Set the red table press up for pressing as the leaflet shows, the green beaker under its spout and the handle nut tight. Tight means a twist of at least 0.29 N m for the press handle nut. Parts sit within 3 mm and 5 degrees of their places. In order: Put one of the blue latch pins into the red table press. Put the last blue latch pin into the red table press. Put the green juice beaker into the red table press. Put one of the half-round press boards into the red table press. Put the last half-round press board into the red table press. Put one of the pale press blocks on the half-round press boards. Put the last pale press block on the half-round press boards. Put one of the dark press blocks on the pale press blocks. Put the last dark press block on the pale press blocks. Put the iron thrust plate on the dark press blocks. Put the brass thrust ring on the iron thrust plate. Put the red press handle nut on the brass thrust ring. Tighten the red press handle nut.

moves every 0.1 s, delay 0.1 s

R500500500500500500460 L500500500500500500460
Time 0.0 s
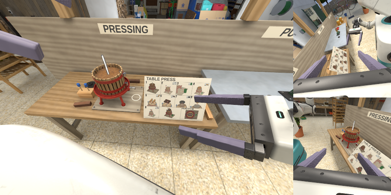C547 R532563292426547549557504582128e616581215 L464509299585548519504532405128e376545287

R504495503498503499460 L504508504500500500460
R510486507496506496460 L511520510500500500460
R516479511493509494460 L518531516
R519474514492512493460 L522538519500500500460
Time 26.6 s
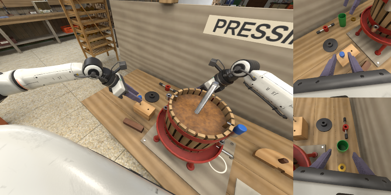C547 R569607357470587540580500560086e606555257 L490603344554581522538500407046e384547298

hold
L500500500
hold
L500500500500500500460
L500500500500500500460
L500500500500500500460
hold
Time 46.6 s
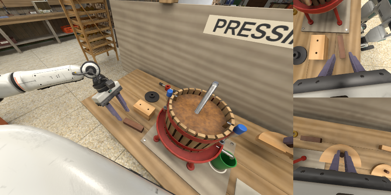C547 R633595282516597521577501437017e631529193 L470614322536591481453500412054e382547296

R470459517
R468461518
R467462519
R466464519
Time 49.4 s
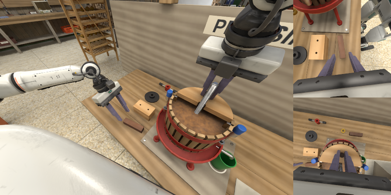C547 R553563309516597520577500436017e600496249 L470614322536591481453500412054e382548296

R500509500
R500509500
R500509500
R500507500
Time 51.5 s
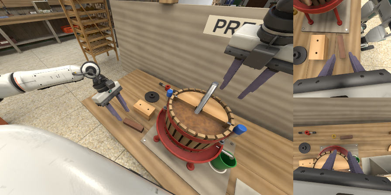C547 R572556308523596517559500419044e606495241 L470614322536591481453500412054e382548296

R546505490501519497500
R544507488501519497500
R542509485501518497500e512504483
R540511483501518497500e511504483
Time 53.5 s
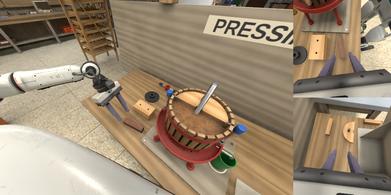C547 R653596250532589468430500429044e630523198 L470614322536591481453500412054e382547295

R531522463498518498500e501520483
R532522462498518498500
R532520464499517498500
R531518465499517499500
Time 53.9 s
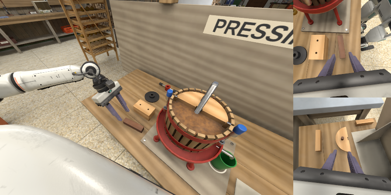C547 R667606234524588458413500451044e631530192 L470614322536591481453500412054e382547296

R526515471498514499500
R520511478499510499500
R510506489500505499500
R503502497
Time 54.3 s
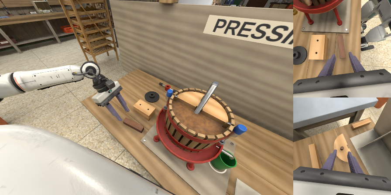C547 R677612222515587453405500469044e631533191 L470614322536591481453500412054e382547295

hold
hold
hold
hold
R502511494
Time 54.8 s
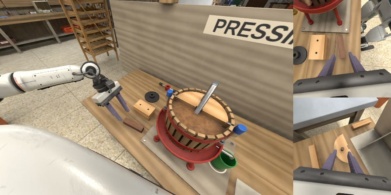C547 R677612222516587453405500469044e631533191 L470614322536591481453500412054e382548296

R504522488e500510497 Le500499500
R504527485499501501500
R504525486
R504521489
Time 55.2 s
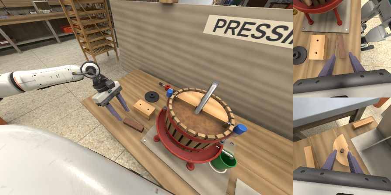C547 R678620218515586452405500469044e631536190 L470614322536591481453500412054e382547296

R503516491
R501509495
hold
hold
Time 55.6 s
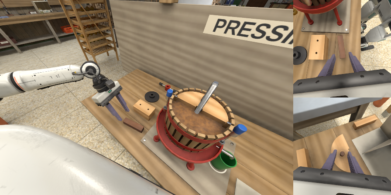C547 R680627214515586452405499469044e631537190 L470614322536591481453500412054e382547296

hold
hold
Re499505497 Le501500500
hold
Re499506497
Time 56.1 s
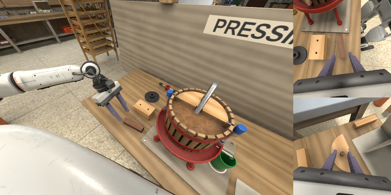C547 R680627214515587452405500469044e631538189 L470614322536591481453500412054e382547296

Le501499501
R500500500e499506497 Le500496500
Re499507498
hold
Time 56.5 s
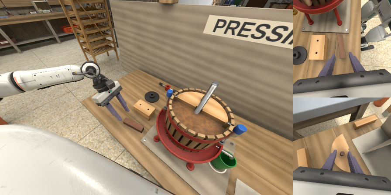C547 R680627214515587452405500469044e630540189 L470614322536591481453500412054e382547296

hold
hold
R500500500500500500460
R500500500500500500460
R500500500500500500460
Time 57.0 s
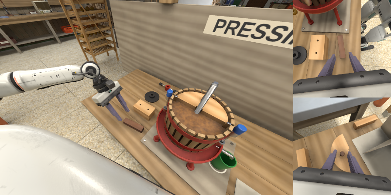C547 R680627214515586452405499469044e630541188 L470614322536591481453500412054e382547296

hold
R500500500500500500472
hold
R500497501500499500500
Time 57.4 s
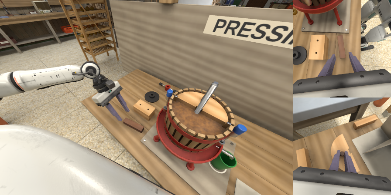C547 R680627214515586452405499469017e630541188 L470614322536591481453500412054e382547296

R502486506500497499500
R504476513500494499500
R507474526500489500500
R510477536500484500500
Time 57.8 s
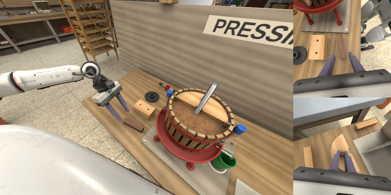C547 R681620218519586454407500463017e630540188 L470614322536591481453500412054e382547296

R510481537499482500500
R508483532499481499500
R506485527500481499500
R504486524500481500500
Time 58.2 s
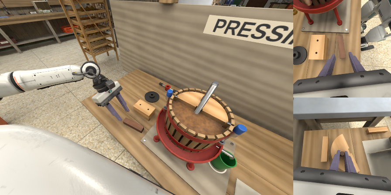C547 R685612233532586460421500438017e631539194 L470614322536591481453500412054e382547296

R502487521500481500500
R501487519500481499500
R500487516500482499500
R498487515500482500500
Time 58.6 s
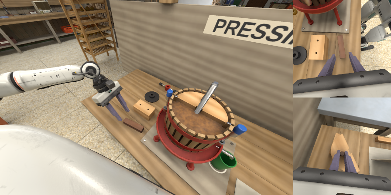C547 R686606242543586470442500418017e631538193 L470614322536591481453500412054e382547296

R496487513500482500500
R494486510500481500500
R492486508500481500500
R491486507500482500500
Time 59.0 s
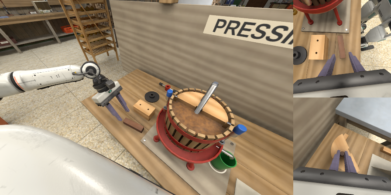C547 R684600247549586484468500405017e630538187 L470614322536591481453500412054e382547296

R489485506500482500500
R487484505500481500500
R485482504500481500500
R484482503500482500500
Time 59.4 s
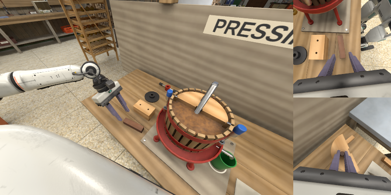C547 R678593250552585499496501400017e628537178 L470614322536591481453500412054e382547296

R481481502500482500500
R479481501500481500500
R477479500500481500500
R475478500500482500500e490505482
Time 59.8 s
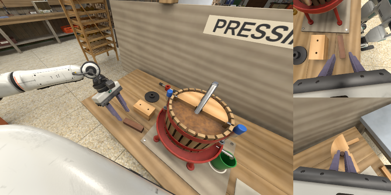C547 R670585251551585514525501403017e624537169 L470614322536591481453500412054e382547296

R473478500500482500500e490506484
R473478499500482500500e491506485
R471478499499481500500e492505487
R469478500499481500500e494505491
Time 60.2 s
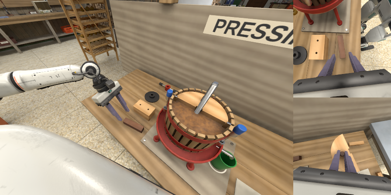C547 R658575250545585527551501414017e620540161 L470614322536591481453500412054e382547296

R466477500500482501500
R463476500500482501500
R460476501500481501500
R458476502500481501500
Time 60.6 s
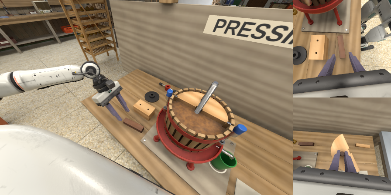C547 R642565250535585539573500432017e618541157 L470614322536591481453500412054e382547296

R456477503499481500500
R453477504499481500500
R450478506500482501500
R448479508500482501500
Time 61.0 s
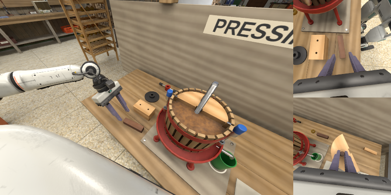C547 R622555251523585547590500456017e619541159 L470614322536591481453500412054e382547296

R446482510499482501500
R445485512499482501500
R445487515500483501500
R445490516500484501500
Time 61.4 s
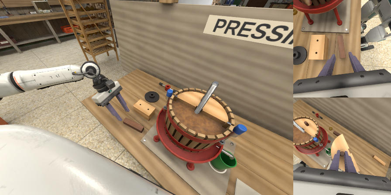C547 R599547256510586550598499482017e625535170 L470614322536592481453500412054e382547296

R445492518499485501500e511473539
R446495520499486501500e507470543
R446498522500487501500e503471547
R447503524500488502500e499474550
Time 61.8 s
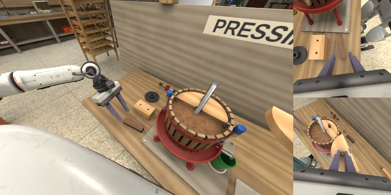C547 R575545263499586550600499504017e629524188 L470614322536592481453500412054e382547296

R449505526500489501500e496475551
R451508528500489501500
R452511530500490501500
R454514530500491501500
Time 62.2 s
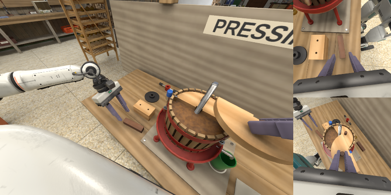C547 R554548274490587549598499521017e627513211 L470614322536592481453500412054e382547296

R456514533502492502500
R462515536502493502500e483497541
R480514531501495501500
R496512522500497501500
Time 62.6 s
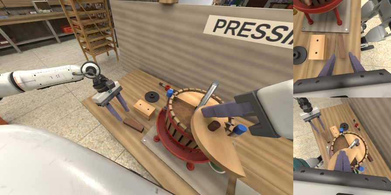C547 R537554287484587547595500532000e619508232 L470614322536592481453500412054e382547296

R502507512
hold
hold
R500500500500500500500
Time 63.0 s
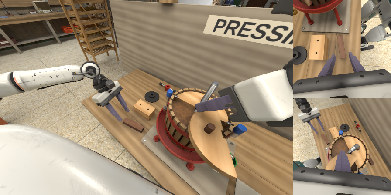C547 R537557292483587547594500534000e619511236 L470614322536591481453500412054e382547296

hold
hold
hold
hold
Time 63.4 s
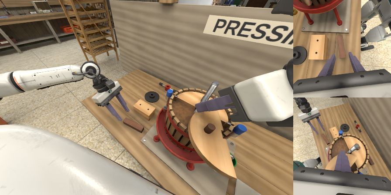C547 R537557292483587547594500534000e619511236 L470614322536591481453500412054e382547296

R502492494498504499540
R505483487496509498540
R506478482494512498540
R505477479492514498537
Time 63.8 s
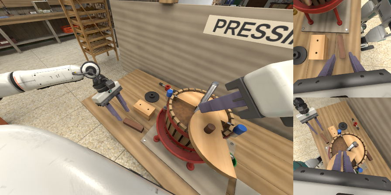C547 R538552288488589545597500525018e617507235 L470614322536591481453500412054e382547296

R504479479492515499500
R502484480492515499500
R501491482491515499500
R499497484491514500500
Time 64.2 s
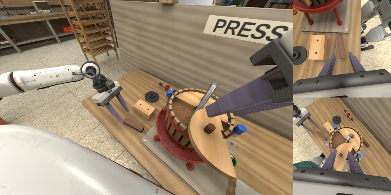C547 R540544279499594535600500503044e612498235 L470614322536591481453500412054e382547296

R498501488493511500500
R499503492496509500500
R499503496498505500500
hold
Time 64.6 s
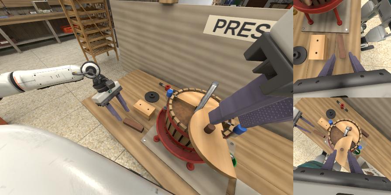C547 R539544274504596526599500487044e608494236 L470614322536591481453500412054e382547296

hold
R501513503
R501526507
R501530509499499501500
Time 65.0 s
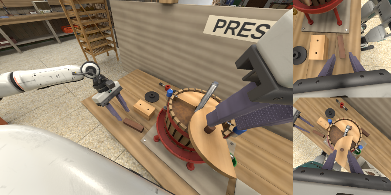C547 R540548275504597526599500487044e608494237 L470614322536591481453500412054e382547296

R501529508e505511505
R501525507
R501518505
R500510503
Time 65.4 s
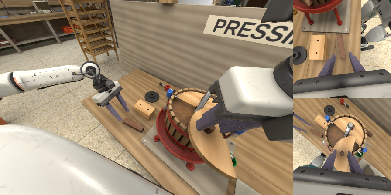C547 R540560278503597525599500487044e610499240 L470614322536591481453500412054e382547296

hold
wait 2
R500499500500500500460
R500499500500500500460
R500500500500500500460
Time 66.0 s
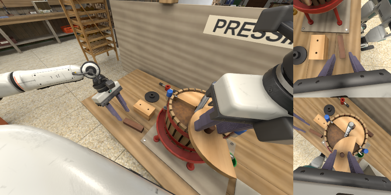C547 R540561279503597525599500487044e610500241 L470614322536591481453500412054e382547296

hold
R500500500500500500463
hold
hold
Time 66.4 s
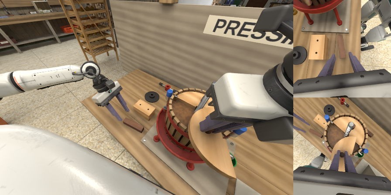C547 R540561279503597525599500488017e610500241 L470614322536591481453500412054e382547296

hold
R500494497500499500500
R499484492500497500500
R497479488501492500500
R494482485500486500500
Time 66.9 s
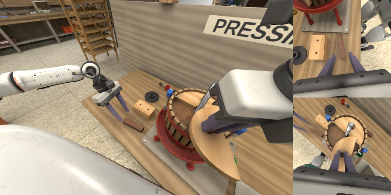C547 R540558277502597525599500490017e610499239 L470614322536591481453500412054e382547296

R493488486500483500500
R493494491500482500500
R493498495499482500500
R493500497499482500500
